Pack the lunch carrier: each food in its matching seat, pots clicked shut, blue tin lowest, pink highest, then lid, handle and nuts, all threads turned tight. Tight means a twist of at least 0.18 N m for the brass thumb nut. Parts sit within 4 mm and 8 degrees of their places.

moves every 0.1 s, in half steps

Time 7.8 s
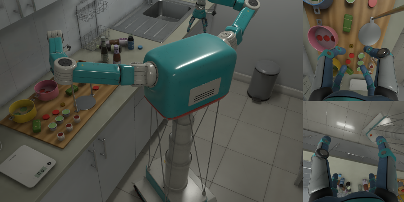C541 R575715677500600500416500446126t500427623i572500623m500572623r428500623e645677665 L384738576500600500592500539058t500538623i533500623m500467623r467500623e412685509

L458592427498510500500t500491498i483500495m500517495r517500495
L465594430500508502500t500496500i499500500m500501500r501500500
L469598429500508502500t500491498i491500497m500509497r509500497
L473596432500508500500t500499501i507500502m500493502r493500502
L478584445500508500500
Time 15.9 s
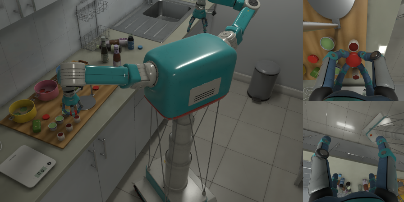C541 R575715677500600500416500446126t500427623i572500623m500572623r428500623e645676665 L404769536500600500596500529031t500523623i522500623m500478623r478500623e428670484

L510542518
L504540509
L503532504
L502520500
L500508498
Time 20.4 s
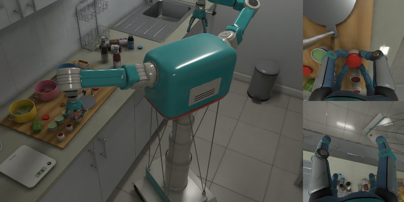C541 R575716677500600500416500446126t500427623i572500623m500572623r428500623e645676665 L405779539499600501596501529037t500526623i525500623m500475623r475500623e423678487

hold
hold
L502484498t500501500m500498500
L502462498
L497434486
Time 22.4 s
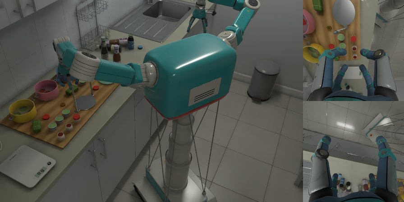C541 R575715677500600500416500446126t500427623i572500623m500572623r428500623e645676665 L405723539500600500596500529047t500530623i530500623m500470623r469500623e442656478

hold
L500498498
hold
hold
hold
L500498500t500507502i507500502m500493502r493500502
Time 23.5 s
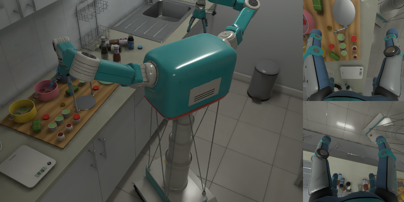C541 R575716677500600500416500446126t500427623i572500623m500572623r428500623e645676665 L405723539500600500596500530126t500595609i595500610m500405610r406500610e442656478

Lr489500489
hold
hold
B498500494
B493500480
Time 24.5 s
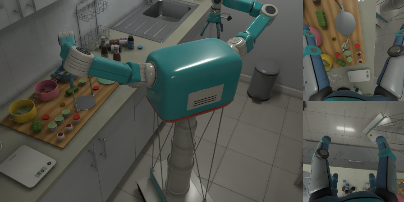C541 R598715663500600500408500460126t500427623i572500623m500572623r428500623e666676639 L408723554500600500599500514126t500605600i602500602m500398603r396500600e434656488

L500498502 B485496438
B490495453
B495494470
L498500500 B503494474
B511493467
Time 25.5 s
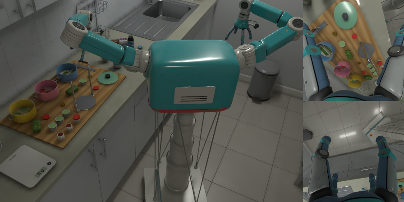C541 R635715648500600500400500495126t500427623i572500623m500572623r428500623e689676602 L418724614500600500597500478126t500605599i602500602m500398603r396500600e420656543

B510491492
R497496496 L498496492
R496494491
hold
hold
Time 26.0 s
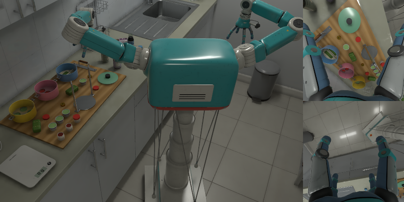C541 R636715650500600500400500496126t500427623i572500623m500572623r428500623e690676603 L419723618500600500597500476126t500605599i602500602m500398603r396500600e420656547

hold
hold
hold
hold
L500498500
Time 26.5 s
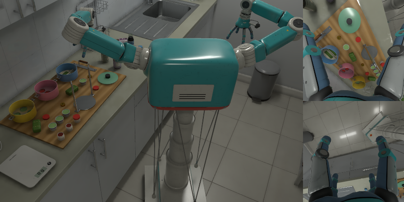C541 R636716650500600500400500496126t500427623i572500623m500572623r428500623e690676604 L419723618500600500597500476126t500605599i602500602m500398603r396500600e420656547

hold
L496502501500494500500t500495505i497500503m500503503r506500507 B500500500
L484510503500478500500t500488510i491500507m500508507r512500511
L468522515500460500500t500490508i492500506m500508506r511500509
L449534521500438500500m500504502r506500504
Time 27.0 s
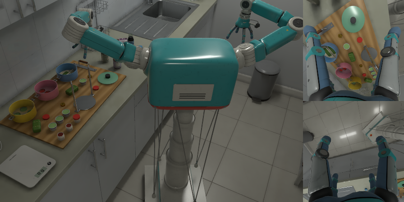C541 R636716651500600500400500496126t500427623i572500623m500572623r428500623e690676604 L416726621500600500600500492126t500590614i593500611m500407611r407500611e418657550

L437542523500422500500i500500499m500500499r500500499
L432548527500414502500t500502496i502500497m500498497r497500496
L430550529500412502500t500495502i514500486m500486486r485500485
L430550529502412502500t500493505
L432550529502412502500t500490507
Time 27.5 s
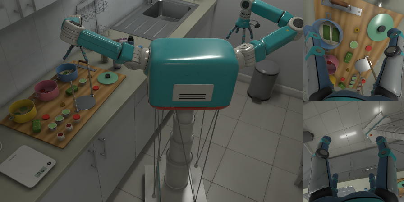C541 R636716650500600500400500496126t500427623i572500623m500572623r428500623e690676604 L398739628500600500577500564126t500588613i598500607m500402607r402500607e412666559

L432550527500412502500t500498501i503500497m500497497r497500497
L432550527500412500500t500499501i503500497m500497497r497500497
L432548529500412500500t500497502i494500505m500507505r506500505
L434548526500412502500i490500508m500510508r510500508
L438550525500416502500i491500507m500509507r509500507
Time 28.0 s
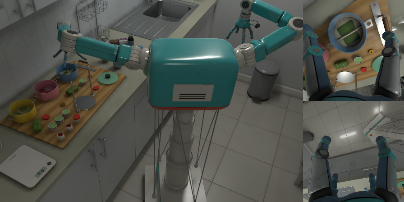C541 R635716650500600500400500496126t500427623i572500623m500572623r428500623e690676604 L380753636501600500505500600126t500582617i596500609m500404609r404500609e406684570

L447548521500428502500i498500501m500502501r503500501
L463544516500450502500t500499501i502500497m500498497r498500497
L479530508500472502500i504500496m500496496r496500496
L492514502500488502500i504500496m500496496r496500496
Lt500496501i510500491m500490491r490500491
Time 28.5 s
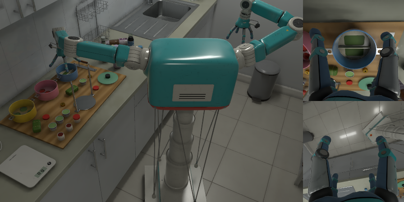C541 R635716650500600500400500496126t500427623i572500623m500572623r428500623e690676604 L371763640500600500465500594126t500580619i590500614m500410614r410500614e406695578

Lt500501500i514500486m500486486r486500486
Lt500501499i504500495m500496495r496500495
Lt500502499i497500501m500503501r503500501
Li496500502m500504502r504500502
Li499500499m500501499r501500499
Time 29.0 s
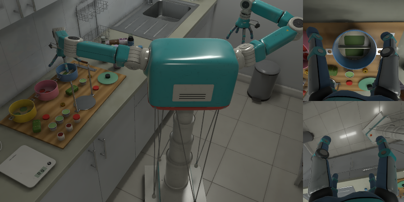C541 R635716650500600500400500496126t500427623i572500623m500572623r428500623e690676604 L371763640500600500465500594126t500581618i593500612m500407612r407500612e406695577

L500498498i502500497m500498497r498500497
Li503500496m500497496r497500496
Lt500502499i507500493m500493493r493500493
Lt500495502i507500494m500493494r493500494
Lt500488505i498500501m500501501r501500501
Lt500483507i491500507m500509507r509500507
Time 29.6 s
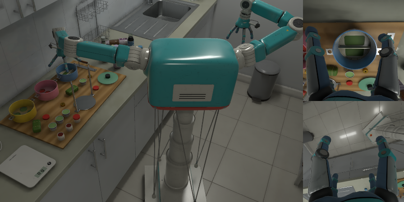C541 R635716650500600500400500496126t500427623i572500623m500572623r428500623e690676604 L371763639500600500465500594126t500573622i592500612m500407612r408500612e406695577

Lt500505498i507500493m500492492r492500492
Li501500497m500498497r498500497
Li500500498m500500498r500500498
Li495500502m500507504r507500504
Li491500505m500510506r510500506
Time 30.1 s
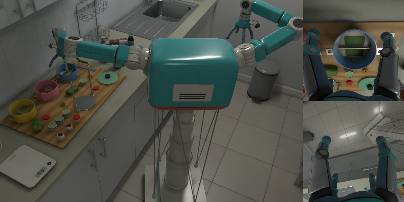C541 R635716650500600500400500496126t500427623i572500623m500572623r428500623e690676604 L371763639500600500465500594126t500581618i589500613m500411613r411500613e406695577

Li496500503m500504503r504500503
Lt500492504i490500506m500509505r509500505
Lt500499500i499500501m500502501r502500501
L500502500t500499500i497500502m500504502r504500502
L502520502t500494502i488500505m500513506r513500506
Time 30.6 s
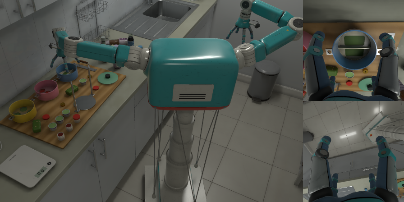C541 R636716650500600500400500496126t500427623i572500623m500572623r428500623e690676604 L371764640500600500465500594126t500578619i582500617m500418617r419500617e406695578

L503538504500498500500t500503498i499500500m500500501r499500500
L502544502t500497502i491500504m500507504r507500504
L500536500t500505498i504500499m500496498r496500498
L500520498
L500508498t500498502i489500503m500503502r503500502
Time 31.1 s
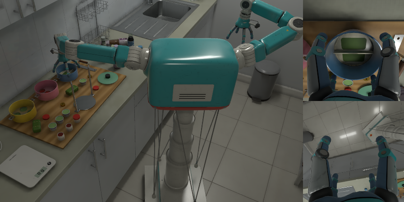C541 R635716650500600500400500496126t500427623i572500623m500572623r428500623e690676604 L371773640500600500464500593126t500579619i579500619m500421619r421500619e406700579

Lt500494503i496500502m500503502r503500502
L500500500t500494503i498500502
Lt500496501i495500501m500504502r504500502
Lt500498501i492500501m500504502r504500502
Li495500501m500504502
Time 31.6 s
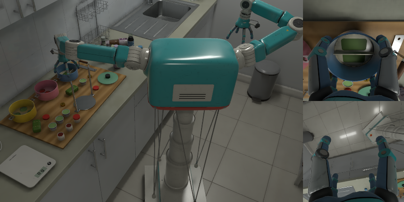C541 R635716650500600500400500496126t500427623i572500623m500572623r428500623e690676604 L371774640500600500464500593126t500572623i570500622m500427623r426500622e406700580

Lt500498501i501500501m500504501r499500500
Lt500502500i501500501m500504501
Lt500496502i487500503m500509503r508500503
Lt500487504i475500504m500520505r520500506
Lt500478505i467500502m500530505r531500506
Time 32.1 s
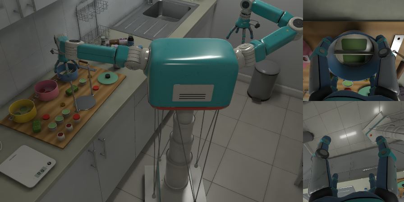C541 R636716650500600500400500496126t500427623i572500623m500572623r428500623e690676604 L371774640500600500464500593126t500571624i568500624m500431624r427500623e406700579

hold
Lt500481504
Lt500482504m500529505
Li469501503
hold
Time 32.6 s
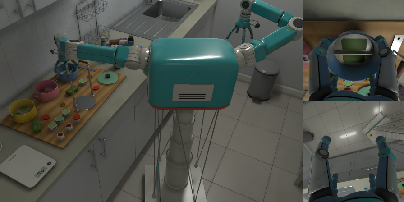C541 R636716650500600500400500496126t500427623i572500623m500572623r428500623e690676604 L371774640500600500464500593126t500571624i567500623m500431624r428500623e406700579

hold
hold
hold
Li469501502r528501505
L502496500i469501502r528501505
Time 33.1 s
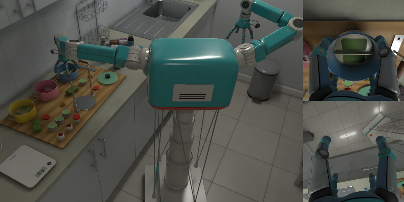C541 R636716650500600500400500496126t500427623i572500623m500572623r428500623e690676604 L371774640500600500464500593126t500571624i567500623m500431624r429500623e406700580

Li468501502m499529504r528501505
Li468502502m499529504r528502505
Li469502502m499529504r528502505
Li468502502m499528504r528502505
L500486498i468502502m499528504r528502505
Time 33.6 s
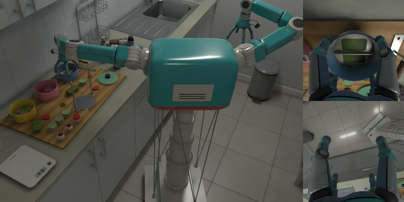C541 R635716650500600500400500496126t500427623i572500623m500572623r428500623e690676604 L371773640500600500464500593126t500571624i567500623m500431624r428500623e406700579

L500470498i468502502m499528504r528502505
L500442500i468502503m499528505r528502506
L502416500i468502503m499528505r528502506
L502398500i468502502m499528504r528502505
L502392498i468503502m499529504r528503505
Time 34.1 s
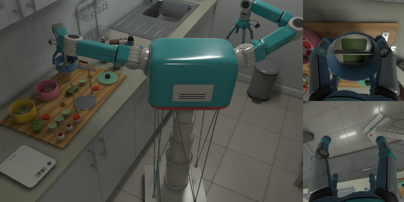C541 R636716650500600500400500496126t500427623i572500623m500572623r428500623e690676604 L371754640500600500464500593126t500571624i567500623m500431624r429500623e406692577

L502408498500500498500i468503502m499528504r528503505
L500432500i468503502m498528504r528503505
L500462500i468503502m498528504r528503505
Li468503503m498528505r528503506
L500496498i468503503m498528505r528503506
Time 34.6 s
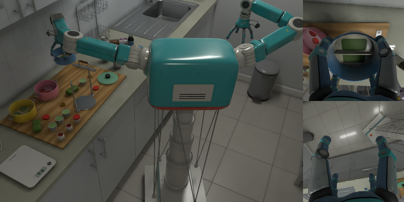C541 R635716650500600500400500496126t500427623i572500623m500572623r428500623e690676604 L372742640500600500464500593126t500571624i567500623m500431624r429500623e406687577

Li468503502m498528504r528503505
Li468503502m498528504r528503505
Li468503502m498528504r528504505 B494500499
Li468504502m498528504r527504505 B480500496
Li468504502m498528504r528504505 B465500492
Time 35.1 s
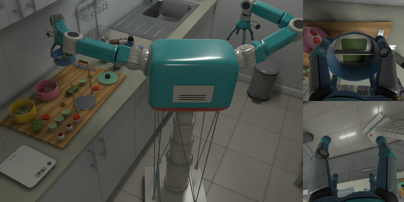C541 R636716646500600499400500497126t500427623i572500623m500572623r428500623e690677599 L372743637500600499465501594126t500571624i567500623m500431624r428500623e406688573

Lt499482504i468504503m498528505r528504506 B455500488
Lt499482504i468504503m498528505r528504506 B451500487
Lt499482504i468504502m498528504r528504505 B454500486
Lt499482504i468504502m498528504r528504505 B463500487
Lt499482504i468504502m498528504r528504505 B479500490
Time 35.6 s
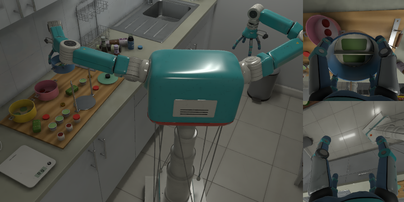C541 R639715618500600500400500500126t500427623i572500623m500572623r428500623e691676573 L374742617500600500467500594126t500571624i567500623m500431624r429500623e407688554

Lt499482504i467504502m498528504r527504505 B492500498
L500500510500500500500t499482504i467504502m498528504r528505505 B496500516
Lt499482504i467505502m497527504r528505505 B495500538
R496494493 L497494486t499482504i468505502m497527504r528505505 B495501554
Lt499482504i468505502m497527504r528505505 B495503558
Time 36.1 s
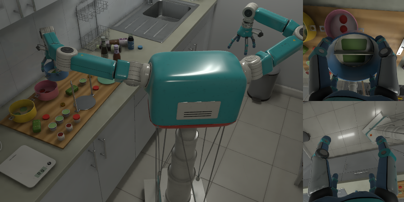C541 R631715624500600500401500490126t500427623i572500623m500572623r428500623e689677580 L368742596500600500458500591126t500571623i567500623m500431624r429500623e407687539

L500498500t499482504i467505502m497527504r528505505 B495504557
Lt499482504i467505502m497527504r528505505 B496504551
Lt499482504i467505502m497527504r528505505 B498505533
R505498497 L504492501t499482504i467505502m497527504r528505505
L503496505t499482504i467505502m497527505r528505505
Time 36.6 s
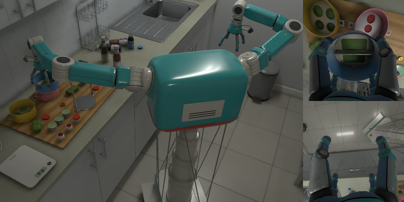C541 R620716632500600500402500479126t500427623i572500623m500572623r428500623e681677596 L362742575500600500448500585126t500571623i567500623m500431624r429500623e408687518

R502498498 Lt499482504i468505502m497527505r528505505
Lt499482504i468505502m497527504r528505505
Lt499482504i468505502m497527504r528505505
Lt499482504i467505502m497527504r528505505
L500496500t499482504i467505502m497526504r528505505
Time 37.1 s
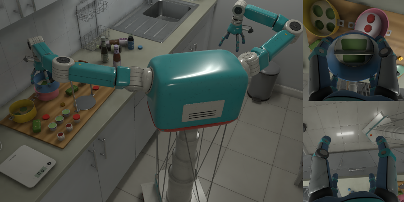C541 R620716632500600500402500478126t500427623i572500623m500572623r428500623e682677596 L362743574500600500448500585126t500571623i567500623m500431624r429500623e408687518

Lt499482504i467505502m497526504r528505505
Lt499482504i468505502m497526505r528505505
Lt499482504i468505502m497526505r528505505
L508490500t499482504i468505502m497526505r528506505 B500500500
L525478503500502500500t499482504i467505502m497526504r528506505
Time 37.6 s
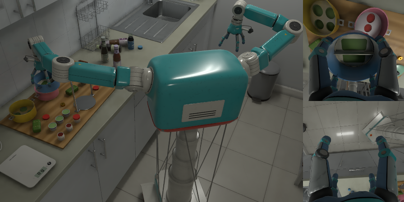C541 R620716632500600500402500478126t500427623i572500623m500572623r428500623e682677595 L363742574500600500448500585126t500570623i567500623m500431624r429500623e408687517

L548460504500506500500t499482504i467505502m497526504r528506505
L571442508500508500500t499482504i468506502m497526504r528506505
L586432512500510500500t499482504i468506502m497526504r528506505
L593426515500512500500t499482504i468506502m497525505r528506505
L593428515500512500500t499482504i467506502m497525505r528506505
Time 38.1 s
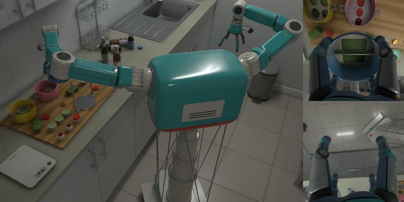C541 R620716632500600500402500478126t500427623i572500623m500572623r428500623e682677596 L384726577499600500456500590126t500570624i567500623m500431624r429500623e410677510

L595432515502512498500t499482504i468506502m497525505r528506505
L596444508502512498500t499482504i468506502m497525504r528506505
L602460491500510498500t499482504i468506502m497525504r528506505
L604478472500506500500t499482504i468506502m497525504r528506505
L606492459t499482504i467506502m497525505r528506505
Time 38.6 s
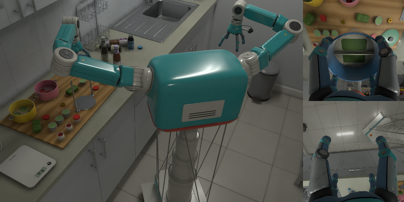C541 R620716632500600500402500478126t500427623i572500623m500572623r428500623e681677596 L411716575499600500463500593126t500570624i567500623m500431624r429500623e415669504

L595508457500502498500t499482504i468506502m497525505r528506505
L577528465t499482504i468506502m497525505r528506505
L550542477t499482504i468506502m496525504r528506505
L526544486t499482504i468506502m496525504r528506505
L511534494t499482504i468506502m496525504r528506505
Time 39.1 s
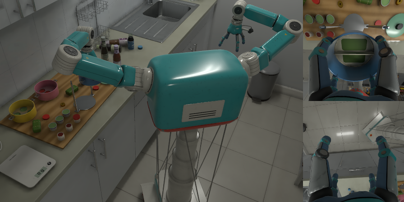C541 R620716632500600500402500478126t500427623i572500623m500572623r428500623e681677596 L425724568500600500464500593126t500570624i567500623m500431624r429500623e420661497

L504516497t499483504i468506502m496524505r528506505
Lt499483504i468506502m496524505r528506505
Lt499482504i468506502m496524505r528506505
Lt499481504i468506502m496524504r528506505
Lt499482504i468506502m496524504r528506505
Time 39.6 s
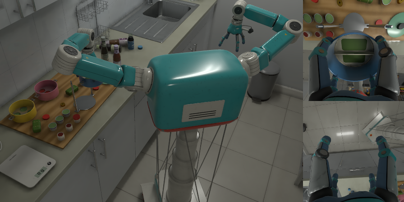C541 R620716632500600500402500478126t500427623i572500623m500572623r428500623e681677596 L426727568500600500464500593126t500570624i567500623m500431624r429500623e420661497

Lt499483504i468506502m496524504r528506505
Lt499483504i468506502m496524505r528507505
Lt499483504i468506502m496524505r528507505
Lt499483504i468506502m496524505r528507505
Lt499482504i468507502m496524504r528507505
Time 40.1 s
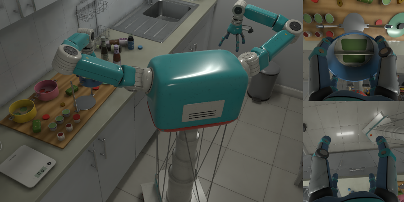C541 R620716632500600500402500478126t500427623i572500623m500572623r428500623e682677596 L426727568500600500464500593126t500570624i567500623m500431624r429500623e420661497

Lt499482504i468507502m496524504r528507505
Lt499482504i468507502m496524504r528507505
L491496504t499483504i468507502m496524505r528507505
L471498510t499483504i468507502m496524505r528507505
L455498518500500502500t499483504i468507502m496523505r528507505
